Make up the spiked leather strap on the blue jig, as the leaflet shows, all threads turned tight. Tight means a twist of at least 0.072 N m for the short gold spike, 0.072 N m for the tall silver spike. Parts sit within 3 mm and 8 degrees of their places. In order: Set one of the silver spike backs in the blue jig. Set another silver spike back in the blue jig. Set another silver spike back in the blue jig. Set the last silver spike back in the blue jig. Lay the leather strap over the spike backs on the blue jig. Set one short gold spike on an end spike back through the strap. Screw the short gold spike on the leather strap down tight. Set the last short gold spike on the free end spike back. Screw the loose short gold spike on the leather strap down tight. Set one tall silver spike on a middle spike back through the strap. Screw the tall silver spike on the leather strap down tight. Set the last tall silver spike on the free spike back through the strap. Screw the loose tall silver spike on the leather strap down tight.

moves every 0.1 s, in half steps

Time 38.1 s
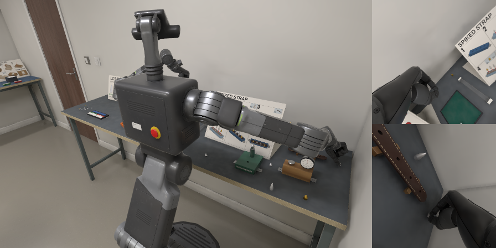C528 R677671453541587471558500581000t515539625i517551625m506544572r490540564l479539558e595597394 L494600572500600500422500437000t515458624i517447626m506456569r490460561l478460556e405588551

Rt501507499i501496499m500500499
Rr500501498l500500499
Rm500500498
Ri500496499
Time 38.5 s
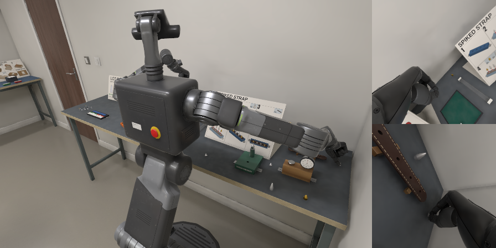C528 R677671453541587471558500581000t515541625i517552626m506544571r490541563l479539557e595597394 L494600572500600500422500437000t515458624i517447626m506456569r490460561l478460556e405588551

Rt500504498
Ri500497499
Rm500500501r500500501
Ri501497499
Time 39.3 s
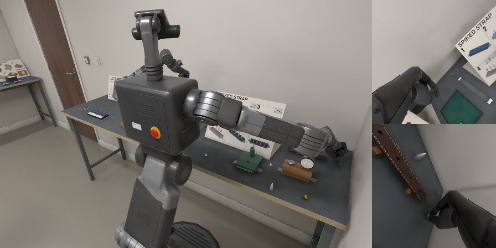C528 R677671453541587471558500581000t515539625i517550625m506544571r490541563l479539557e595597394 L494600572500600500422500437000t515458624i517447626m506456569r490460561l478460556e405588551

Rt500502499m500500502l500500501
Rt500503499r500500502l500500501
Rm500500501
Ri500501500
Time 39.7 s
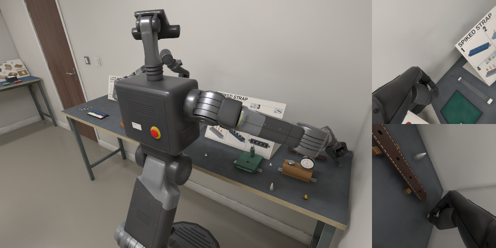C528 R677671453541587471558500581000t515538625i517550625m506544573r490541565l478539559e595597394 L494600572500600500422500437000t515458624i517447626m506456569r490460561l478460556e405588551

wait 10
Rt500503499
hold
hold
hold
hold
Rr500500499
hold
hold
hold
hold
hold
hold
hold
hold
hold
Ri500502500
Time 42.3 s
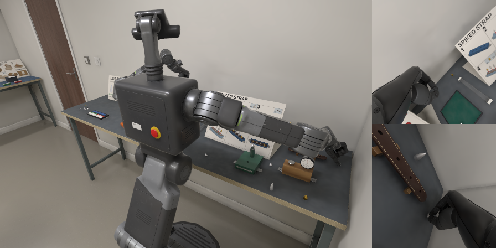C528 R677671453541587471558500581000t515538625i518550625m506544573r490541565l478539559e595597394 L494600572500600500422500437000t515458624i517447626m506456569r490460561l478460556e405588551

hold
hold
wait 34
Rt500503499
Rt500499499i499506501
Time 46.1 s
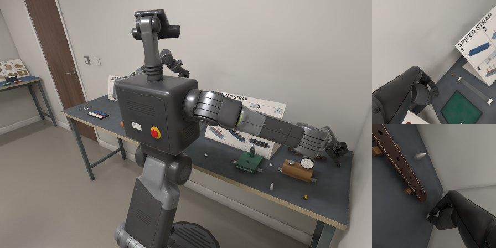C528 R677671453541587471558500581000t515538625i518550625m506544573r490541565l478539559e595597394 L494600572500600500422500437000t515458624i517447626m506456569r490460561l478460556e405588551

Rt500493499i499513501r500500501l501500501
Rt500490499i498516501m500500501
Ri498514500
Rt500496500i499506499
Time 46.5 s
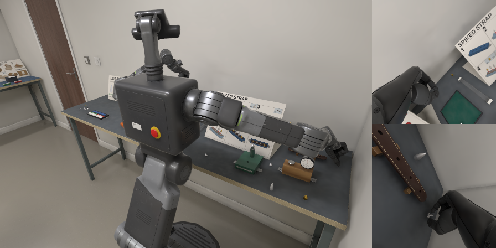C528 R677671453541587471558500581009t514529624i516564626m506544574r490541566l479539559e595597394 L494600572500600500422500437000t515458624i517447626m506456569r490460561l478460556e405588551

hold
hold
Rt500501500i499500500
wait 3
R500498500
R502498500
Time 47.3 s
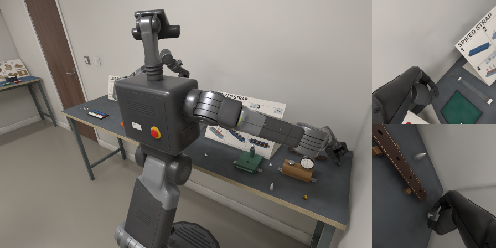C528 R677671453541587471558500581010t515529624i515565625m506544574r490541566l479539560e595597394 L494600572500600500422500437000t515458624i517447626m506456569r490460561l478460556e405588551

R504500499
R504500499
R502500500502502500500
Rt500501500
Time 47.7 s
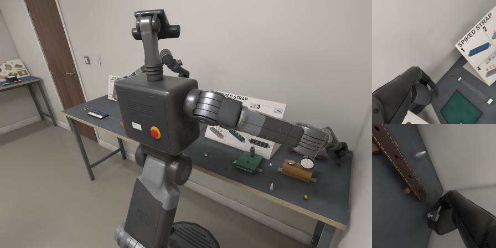C528 R678672454541587471558500581010t515529624i515565625m506544574r490541566l479539560e595598396 L494600572500600500422500437000t515458624i517447626m506456569r490460561l478460556e405588551

R500498498
hold
Rt500500501
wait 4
Rt500506500i500497501
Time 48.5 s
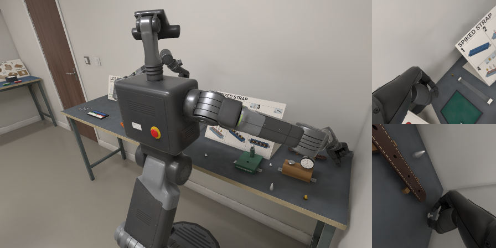C528 R678672453540587471559499581010t515530625i515565625m506544574r490541566l479539560e595598396 L494600572500600500422500437000t515458624i517447626m506456569r490460561l478460556e405588551

hold
Rt501506500i501495500
Rt500505500i501493500
Rt500505500i501493500
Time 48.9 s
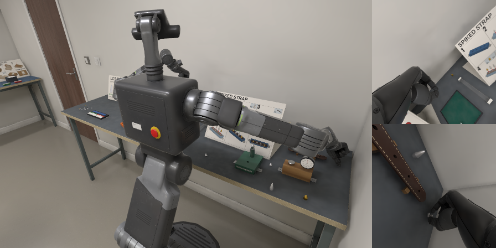C528 R678672453540587471559499581000t515537625i516560626m506544574r490541566l479539560e595598396 L494600572500600500422500437000t515458624i517447626m506456569r490460561l478460556e405588551

Rt500505500i501494500
Rt500503499i500495499
Rt501504498i501494498m500500499r500500499l500500499
Ri501494498m500500497r500500498l500500498
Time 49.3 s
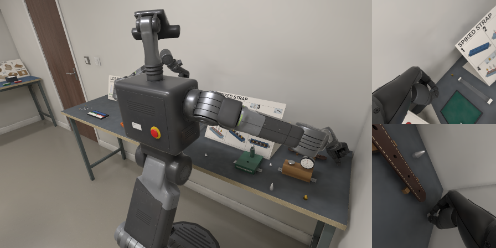C528 R678672453540587471559499581000t515539625i516555626m506544574r490541566l479539559e595598396 L494600572500600500422500437000t515458624i517447626m506456569r490460561l478460556e405588551

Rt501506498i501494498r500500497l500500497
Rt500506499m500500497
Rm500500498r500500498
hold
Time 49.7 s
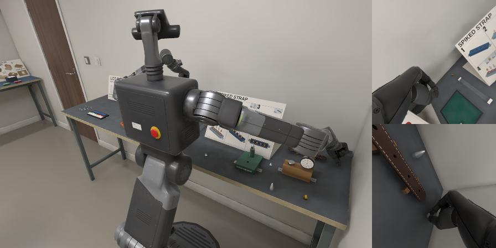C528 R678672453540587471559499581000t515539625i516555626m506544570r490541563l479539557e595598396 L494600572500600500422500437000t515458624i517447626m506456569r490460561l478460556e405588551

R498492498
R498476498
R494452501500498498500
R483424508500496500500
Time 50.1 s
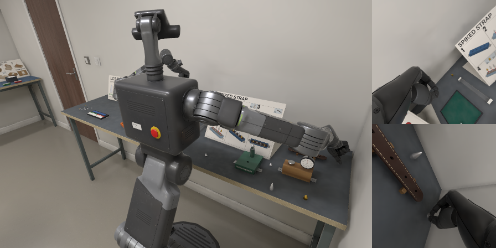C528 R678668453541587471559499581000t515540625i516554626m506544570r491541562l479539556e595596394 L494600572500600500422500437000t515458624i517447626m506456569r490460561l478460556e405588551

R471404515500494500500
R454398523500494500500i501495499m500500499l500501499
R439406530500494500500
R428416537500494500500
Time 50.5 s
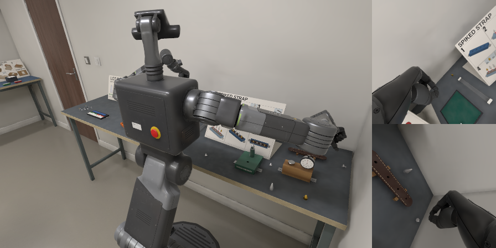C528 R670650457542586473555499583000t515541624i517552626m506544569r491541562l479540556e596589386 L494600572500600500422500437000t515458624i517447626m506456569r490460561l478460556e405588551

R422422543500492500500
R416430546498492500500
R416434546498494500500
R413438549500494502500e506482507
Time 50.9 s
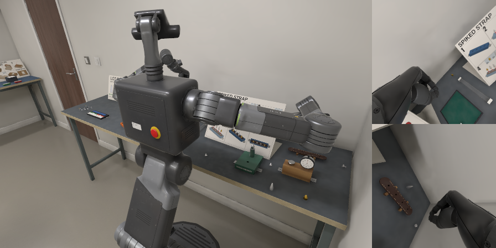C528 R655637466544586475551499586000t515541625i517552626m506544569r491541562l479540555e596585383 L494600572500600500422500437000t515458624i517447626m506456569r490460561l478460556e405588551

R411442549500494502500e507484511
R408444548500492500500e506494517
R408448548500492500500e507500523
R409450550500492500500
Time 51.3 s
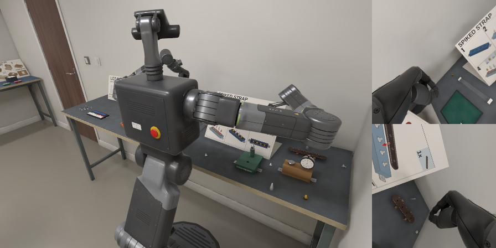C528 R638626475545586477547499588000t515541625i517552626m506544569r491541562l479540555e597583386 L494600572500600500422500437000t515458624i517447626m506456569r490460561l478460556e405588551

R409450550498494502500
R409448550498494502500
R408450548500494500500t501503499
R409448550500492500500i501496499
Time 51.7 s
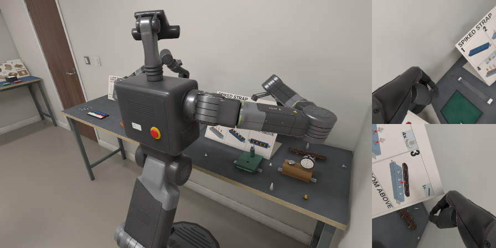C528 R620617484546587479543499590000t515541625i517552626m506544569r491541562l479540555e599584395 L493600572500600500422500437000t515458624i517447626m506456569r490460561l478460556e405588551

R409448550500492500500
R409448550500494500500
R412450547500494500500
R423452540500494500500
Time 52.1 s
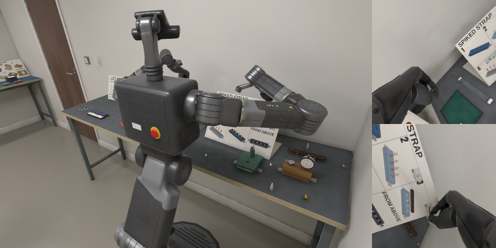C528 R603607494547586481539499592000t515540625i517551626m506544569r491541562l479540555e600584410 L493600573500600500422500437000t515458624i517447626m506456569r490460561l478460556e405588551

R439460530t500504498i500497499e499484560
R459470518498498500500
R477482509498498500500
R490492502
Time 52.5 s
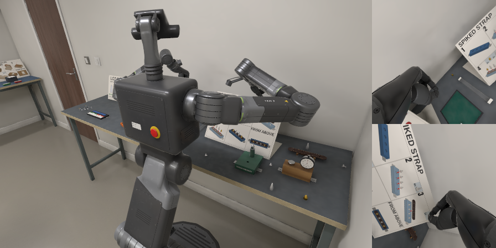C528 R594601499547586482537500593000t515539624i517550625m506544569r491541562l479540555e599582419 L493600573500600500422500437000t515458624i517447626m506456569r490460561l478460556e405588551

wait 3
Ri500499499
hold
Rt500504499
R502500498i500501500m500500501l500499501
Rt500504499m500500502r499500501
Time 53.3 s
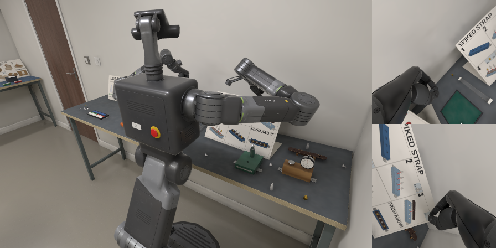C528 R594601499547586482536500593000t514538625i517549625m506544569r491541562l479540556e599582419 L493600573500600500422500437000t515458624i517447626m506456569r490460561l478460556e405588551

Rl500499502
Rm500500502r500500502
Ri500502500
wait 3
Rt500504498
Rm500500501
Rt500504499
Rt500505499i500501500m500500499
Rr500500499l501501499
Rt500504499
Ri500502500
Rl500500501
